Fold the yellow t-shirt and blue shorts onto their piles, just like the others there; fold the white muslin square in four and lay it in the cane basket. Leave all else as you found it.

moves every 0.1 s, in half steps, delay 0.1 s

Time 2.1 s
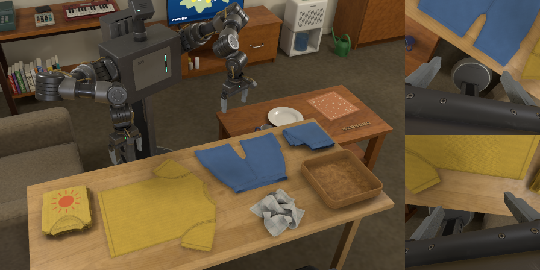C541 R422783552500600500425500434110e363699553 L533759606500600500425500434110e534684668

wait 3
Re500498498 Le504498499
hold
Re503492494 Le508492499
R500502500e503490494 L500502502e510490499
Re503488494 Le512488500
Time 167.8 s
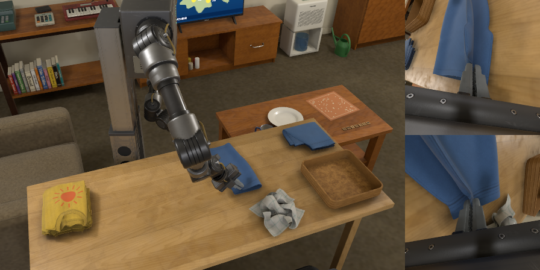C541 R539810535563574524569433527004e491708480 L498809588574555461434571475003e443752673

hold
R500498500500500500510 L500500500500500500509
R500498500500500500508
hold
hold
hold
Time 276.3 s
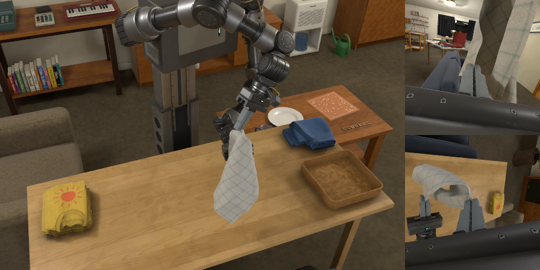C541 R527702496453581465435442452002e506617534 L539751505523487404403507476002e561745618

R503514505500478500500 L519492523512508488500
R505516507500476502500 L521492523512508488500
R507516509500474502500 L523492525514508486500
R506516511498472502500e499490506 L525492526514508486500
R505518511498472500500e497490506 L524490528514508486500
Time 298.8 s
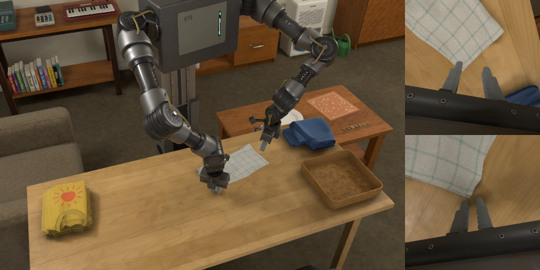C541 R513813531507598520593500464016e467700503 L566796582487598513540494591037e616689598

R489472478 L491508509492524497500
R492470483496500501500 L490508511492522497500e497514504
R492470487493500503500 L492510511492522497500e500524514
R492470489493500503500 L493510509492520497500
R493470491495500503500 L493510509492520497500
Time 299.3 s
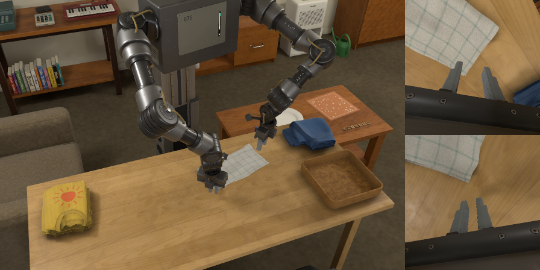C541 R510806525507598517593500464016e464694499 L564798584492599508558498581037e615692599

R493470491496500501500 L493512509492520497500
R493470491496500501500 L493510507492520497500
R493472493496500501500 L491510507492518497500
R497470493493500503500 L493510509494518497500e499518510
R499472496 L495510509494516499500e499524518
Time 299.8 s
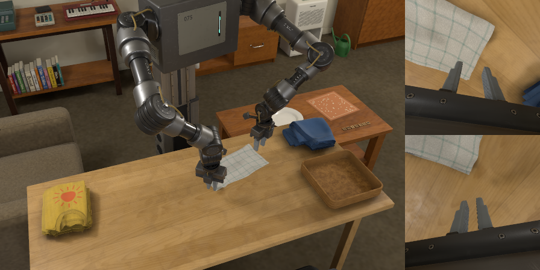C541 R509798523505599513593500464016e462688497 L562801586495600502571502570037e614695599

R498472498496500501500 L495510507494516499500e501522518
R498472498496500501500 L493510505494514497500e499516510
R498476500 L493508505496512497500
R498484498498500502500 L495504503498508500500
L500502502498504500500
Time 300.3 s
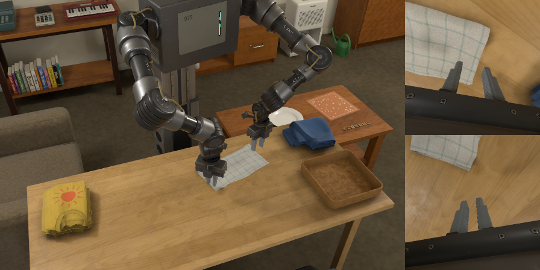C541 R508791522504600509593500464016e462682495 L561804588497600499580503560037e613699602

hold
L500500500
hold
hold
hold
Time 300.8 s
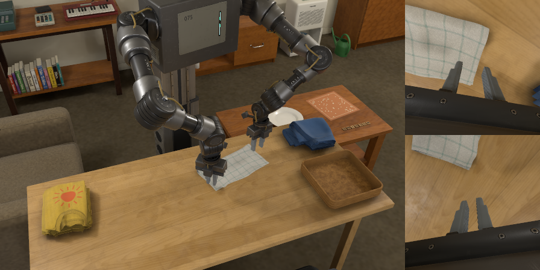C541 R508790522503600508593500464016e463682495 L560804588497600498581504558037e613700602

L498500500
hold
hold
L500500500
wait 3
L502500502 B500500498
R496500499 L501500504500498500500 B500500495
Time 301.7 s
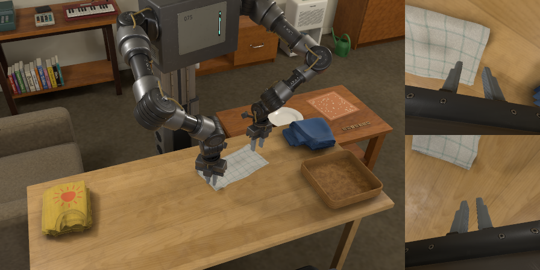C541 R508790522503600508593500464016e463682495 L560804588497600498581504558037e613700602

R494500499500502500500 L501500504 B500500493
R490500499 L501500504500498500500 B500500491
R490500499500502500500 L503500507500498500500 B500500489
R490500499500502500500 L505500509500496500500 B500500486
R492500499 L506500511500496500500 B500500485
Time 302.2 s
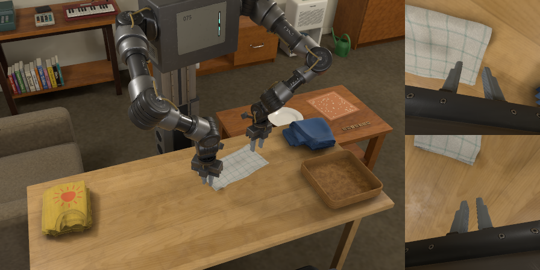C541 R503790521503600508592500460016e458682495 L560804587497600498582504557037e613700600

R492500499500502500500 L508498515500496500500 B500500483
R492500499 L510498518500494500500 B500500482
R494500501500502500500 L512500518500492500500 B500500480
R494500501e498494498 L511500520500492500500 B500500479
R494500499 L513500522500492500500 B500500478
